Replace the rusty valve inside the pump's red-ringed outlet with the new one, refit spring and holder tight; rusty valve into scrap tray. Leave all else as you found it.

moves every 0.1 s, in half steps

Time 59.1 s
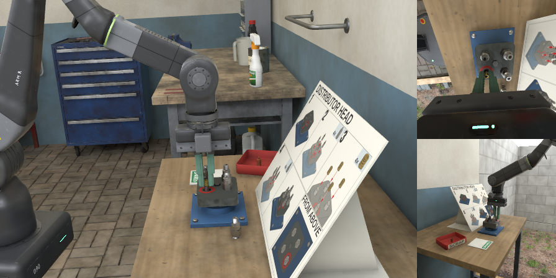C518 R494606476501600500600499500009e419494491

hold
hold
hold
hold
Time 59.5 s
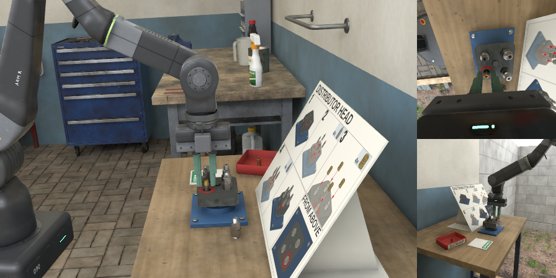C518 R494606476500600500600500500021e419494491

hold
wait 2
R498484500500502500500
R500470498500508500500
R505462487502532500500
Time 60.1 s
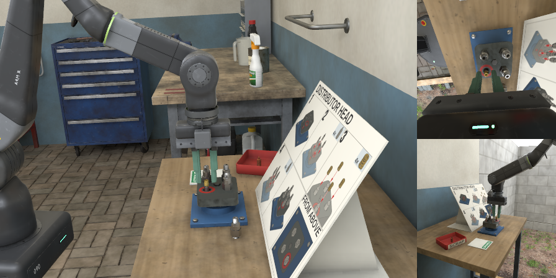C518 R494603476500600500600500497021e417494491

R511466474502558500509
R521480457500578500500
R531496442500592500500
R536512435500600500500
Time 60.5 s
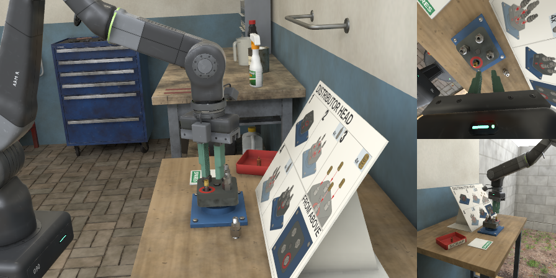C518 R499599467501600500583500444021e420495488

R535522435500600500500
R529530442500598500500
R525534453500594500500
R516536468500574500500
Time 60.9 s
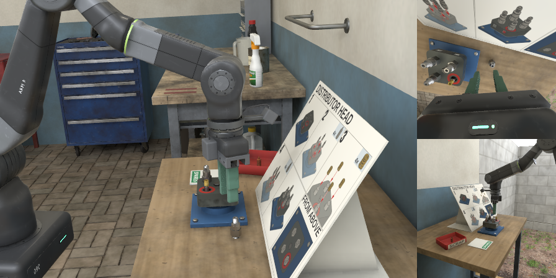C518 R505604455500600500532500405030e430501482

R510534481500550500500
R505524491500526500500
R500516498
R498508500
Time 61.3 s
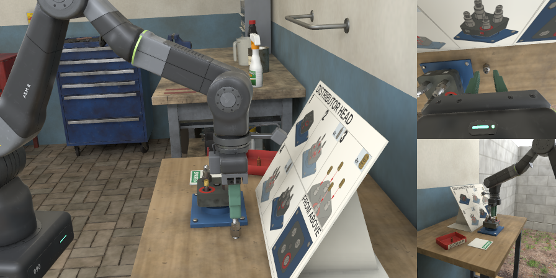C518 R507611452500600501500501400030e434504480

hold
hold
hold
R498520500
R498540502500498498500
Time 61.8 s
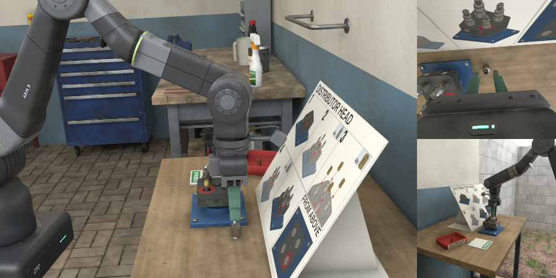C518 R507613452500600500500500400030e435504480

R498542502
R498528500500498500500
R498518500
R498510500
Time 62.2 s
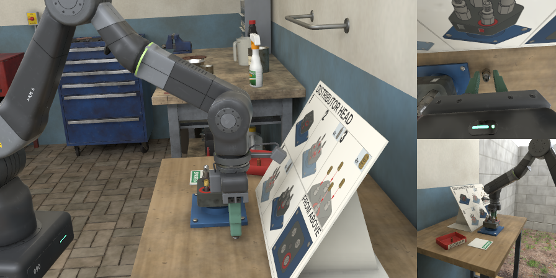C518 R507620452500600500501500400030e438507480

hold
hold
R498498500500500500470
hold
hold
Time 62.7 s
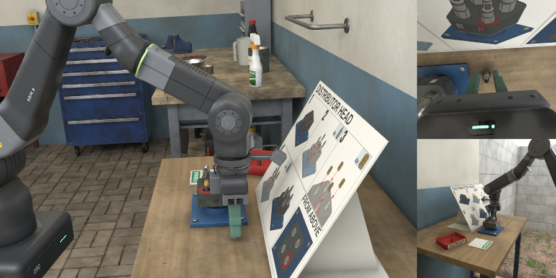C518 R507621452500600500501500400022e438507480

hold
hold
hold
R498490500500498498500
R498482502500492498500
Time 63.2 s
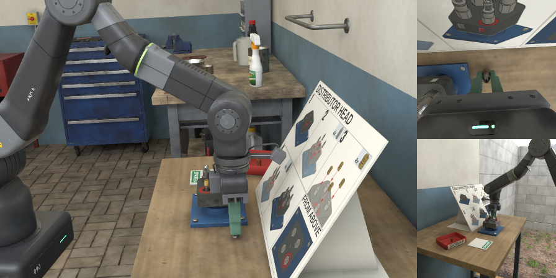C518 R507620452501600500503500400018e438507480

R497472506500476500500
R493468511500458500500
R488462518500434500500
R483458526498416500500
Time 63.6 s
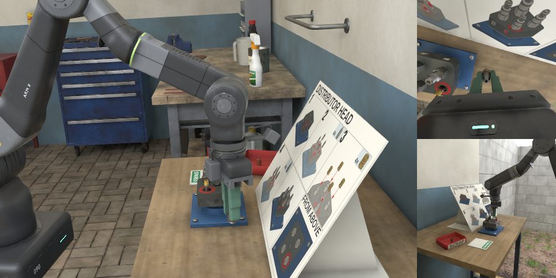C518 R506614454501600501533500406018e434503481

R482458530498402500500
R482458532500396500500
R480460535500394500500
R478462535500392500500
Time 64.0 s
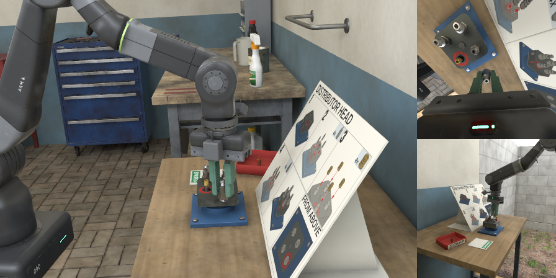C518 R502604462500600500594500465018e426498485

R478464535500392500500
R478468537500392500500
R480472535500392500500
R480474533500392500500
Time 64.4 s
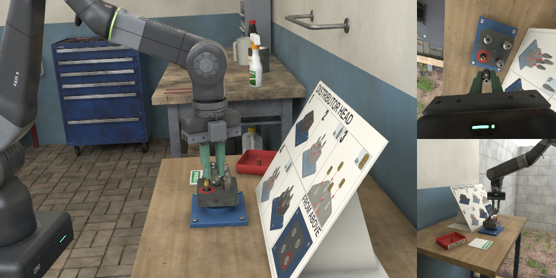C518 R498597470500600500589500545018e419494489

R481480528500396500500
R483486526500404500500
R487494522500422500500
R488500518500442500500
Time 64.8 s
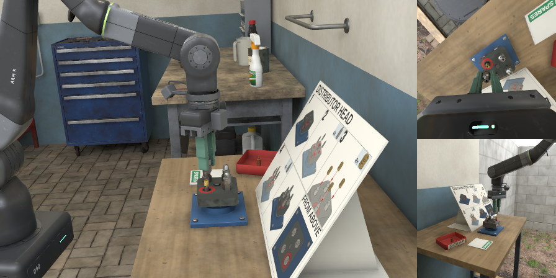C518 R494595475500600500544500590018e415492491

R491508511500466500500
R495512505502484500500
R498512500502494500500
R498508500
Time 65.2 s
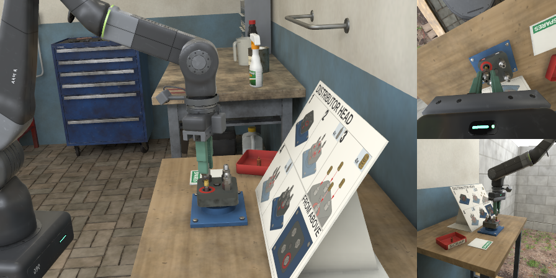C518 R494598476500600501532499595018e415493491

hold
hold
hold
R500510498
R500520498498500498500
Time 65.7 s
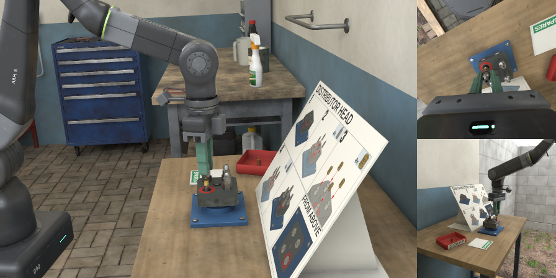C518 R494599476500600501532499595018e416493491

R498524500
R498522500
R498518500
R498514500
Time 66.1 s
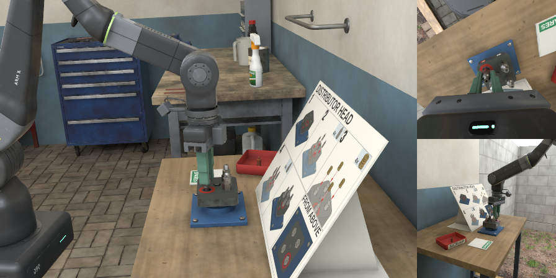C518 R494604476501600500532500595018e418494491

R498510500
R498508500
hold
hold
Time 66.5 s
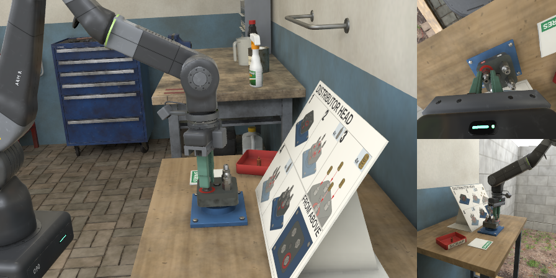C518 R494606476500600500532500595018e419494491

R498502500502544500500
R498502500502590500500
R498502500502606500500
R498502502502608500500
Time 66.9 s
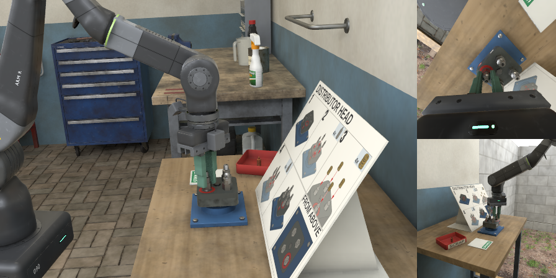C518 R494606476500600500575500566018e419494491

R498502502502608500500
R498502502502608500500
R498502502502608500500
R498502502502608500500
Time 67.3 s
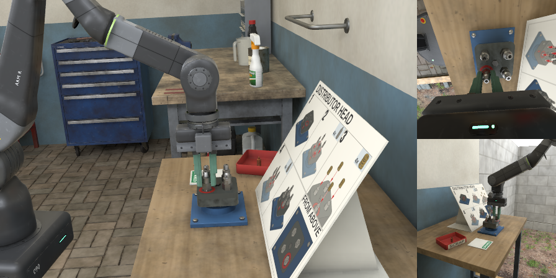C518 R494606476500600500600500491018e419494491

R500502502502610500500
R500502502502610500500
R500502502502608498500
R500502502502608498500
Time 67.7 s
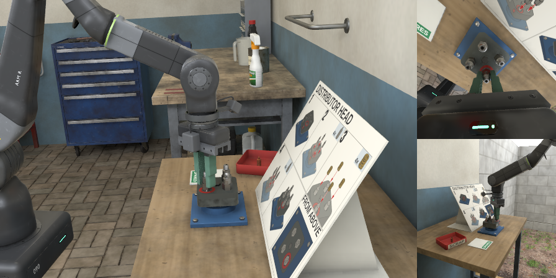C518 R494606476500600500562500421018e419494491

R500502502502608500500
R500502502502608500500
R502502500502608498500
R502502500502608500500
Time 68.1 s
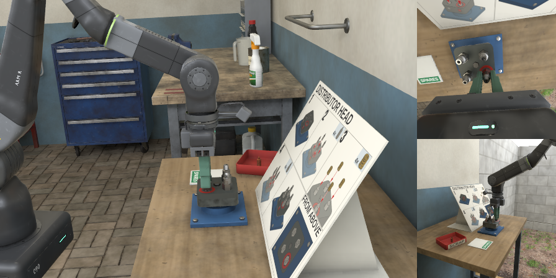C518 R494606476500600500485500401018e419494491

R502502500502608500500
R502502500500610498500
R500502500500610498500
R500502500502608498500
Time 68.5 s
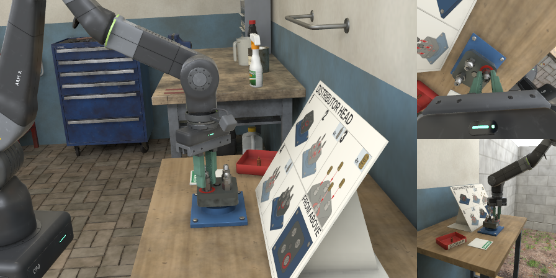C518 R494606476500600500418500443018e419494491

R500502500500608500500
R500502498500608500500
R500502498502608498500
R500502498500608498500
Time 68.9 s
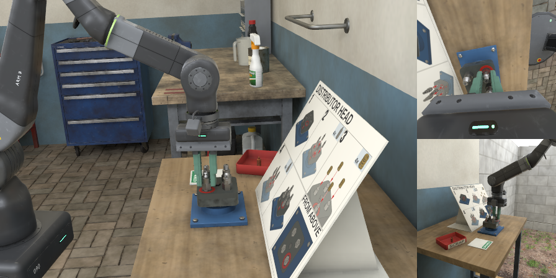C518 R494606476500600500400500510018e419494491

R500502498500608500500
R498502498500610500500
R498502498500610500500
R498502498500600500500
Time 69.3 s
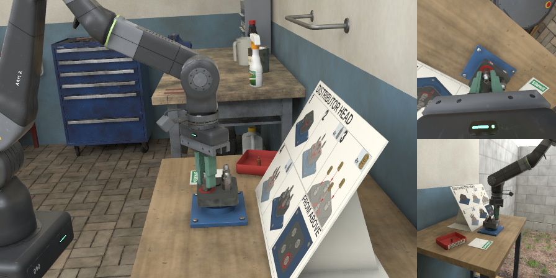C518 R494606476500600500447500585018e419495491

R498502500500562500500
R498502500500524500500
hold
hold
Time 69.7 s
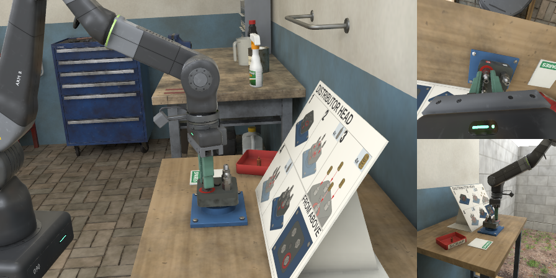C518 R494606476500600500473500596018e419495491

R498498500
hold
hold
hold
R498498500500500500510
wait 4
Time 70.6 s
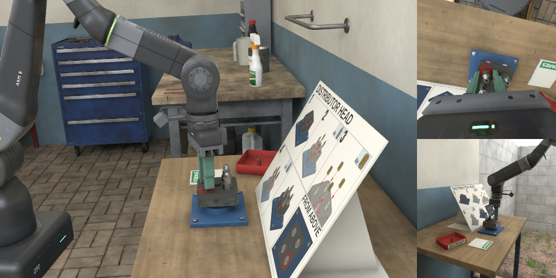C518 R494606476500600500473500596028e419495491

R498500500
R496502498500498500500
R496502498500464500500
R498500498500420498500
R498498500500398498500
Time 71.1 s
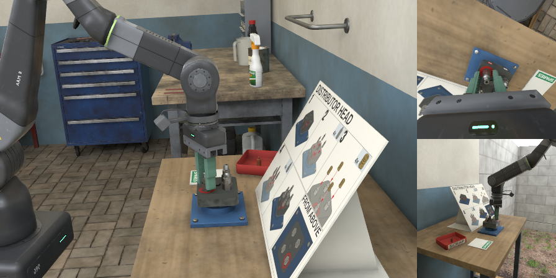C518 R494607476500600500446500584028e419495491

R498498500500396500500
R498498500500394500500
R498498500500394500500
R498498500500394500500
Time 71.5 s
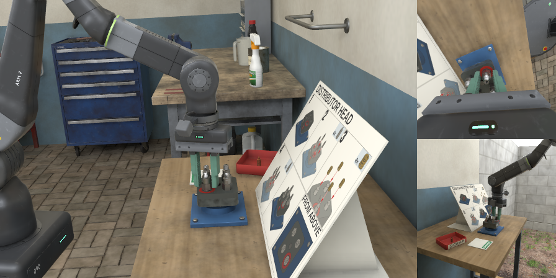C518 R494606476500600500402500520028e419494491

R498498500500394500500
R498500500500394500500
R498498500500394500500
R498498500500394498500
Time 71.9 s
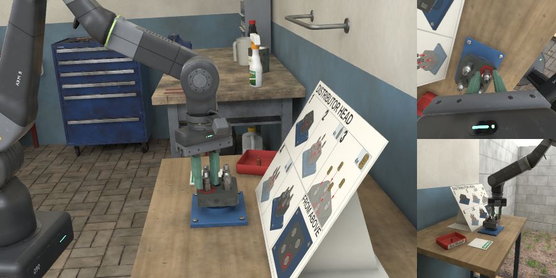C518 R494606476500600501418500443028e419495491

R498498500500394498500
R498498500498394500500
R498498500498394500500
R498498500500394500500
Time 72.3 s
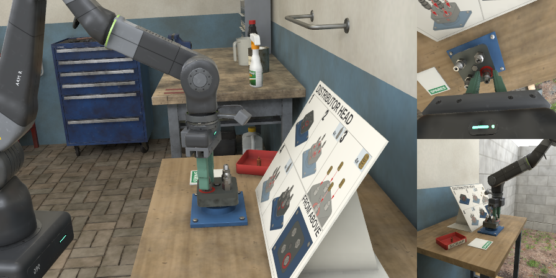C518 R494606476500600500484500401028e419494491

R498498498500394500500
R498498498500394500500
R498498500500394500500
R498498500500394498500
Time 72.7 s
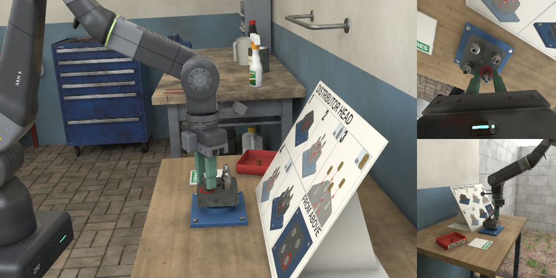C518 R494606476500600501560501420028e419495491

R498500500498392498500
R496498500498392500500
R498498500500394500500
R498498500500394500500
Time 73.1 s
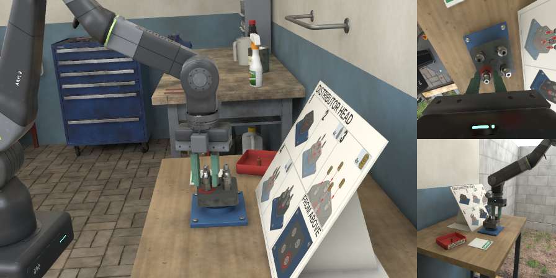C518 R494606476500600500599500488028e419494491

R498498500500394500500
R498498500500394498500
R498498498500398498500
R498498500500430500500
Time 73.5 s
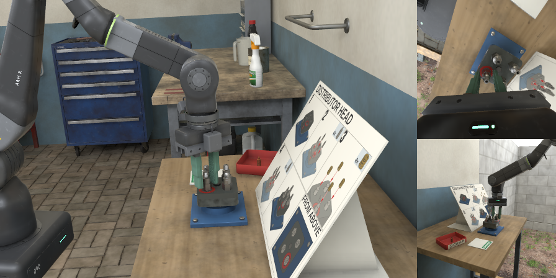C518 R494606476500600500578499563028e419494491

R498498500500472500500
hold
R498500500500500500472
R498500500
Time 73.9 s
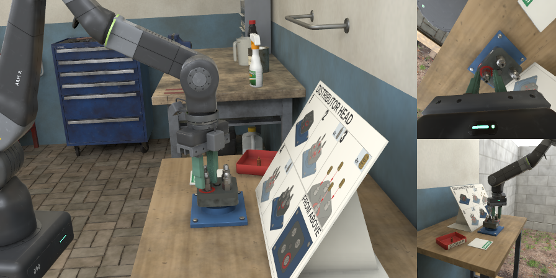C518 R494606476500600500569500572028e419494491

hold
hold
hold
hold
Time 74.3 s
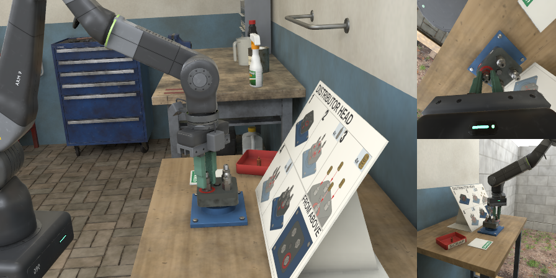C518 R494606476500600500569500572018e419494491

R498498500500504500500
R498498500500536500500
R498498500500578500500
R498498500500602500500
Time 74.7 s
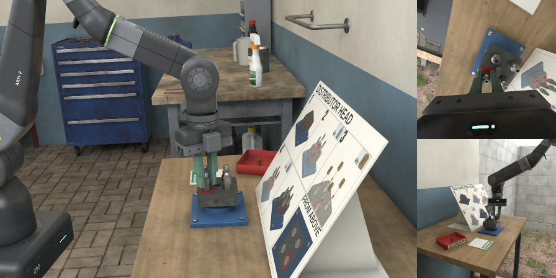C518 R494606476500600500592500540018e419494491

R498498500500606500500
R498498500500606500500
R498498500500606500500
R498498500500606500500
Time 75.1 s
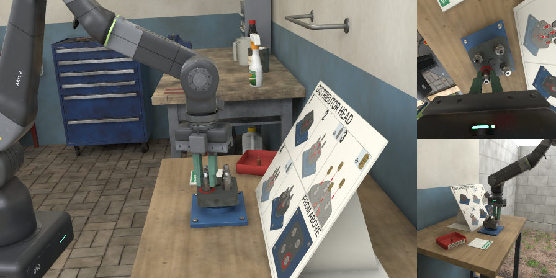C518 R494606476500600500592500462018e419494491

R498498500500606500500
R498498500502606500500
R498498500502606500500
R498498500500606500500
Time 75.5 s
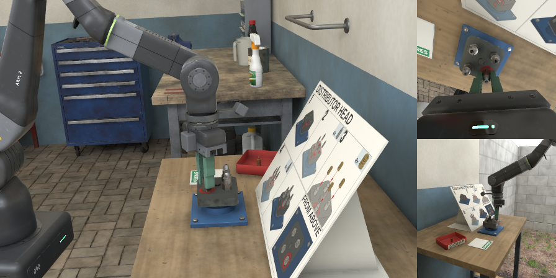C518 R494606476500600500536500407018e419494491

R498498500500606500500
R498498500502606500500
R498498500502608500500
R498498500500608500500
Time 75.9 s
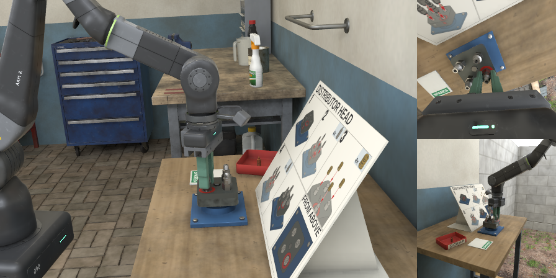C518 R494606476500600500457500409018e419494491

R498498500502606500500
R498498500502606500500
R498498500500606500500
R498498500500606500500
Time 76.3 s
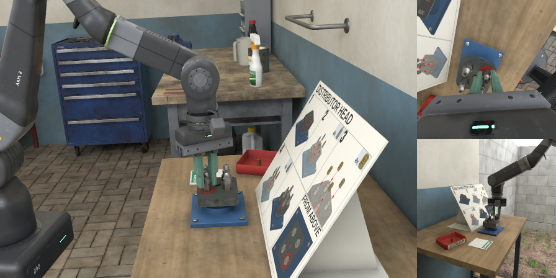C518 R494606476500600500405500468018e419495491

R498498500502606498500
R498498500500606498500
R498498500500606500500
R498498500502606500500
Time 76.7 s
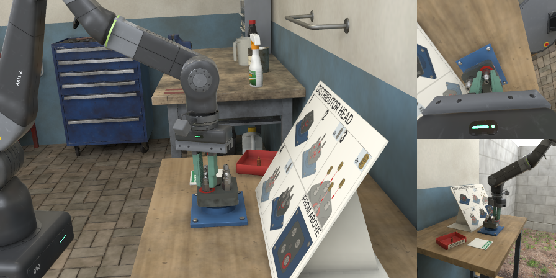C518 R494606476500600500411500546018e419495491

R498498500500606500500
R498498500500606500500
R498498500502604500500
R498498500500572500500
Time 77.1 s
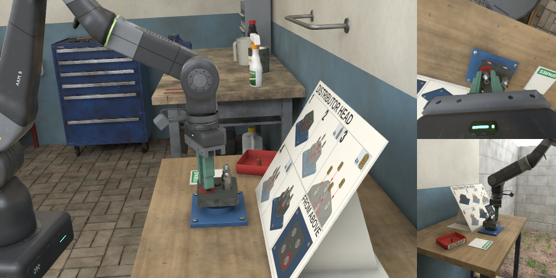C518 R494606476500600500468500595018e419495491

R498498500500528500500
hold
hold
R498498500500500500510
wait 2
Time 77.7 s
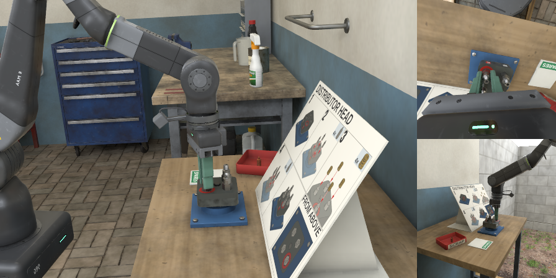C518 R494606476500600500473500596018e419495491

hold
hold
hold
R498498500500484500500
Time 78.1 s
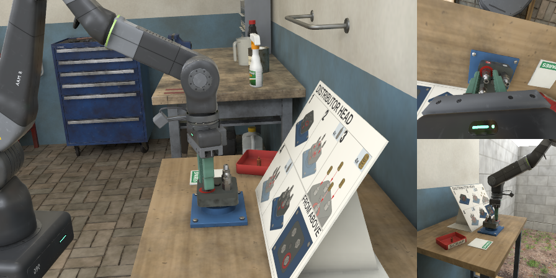C518 R494606476500600500472500596028e419495491

R498498500500446498500
R498500500500414498500
R498500500500400500500
R498498500500400500500
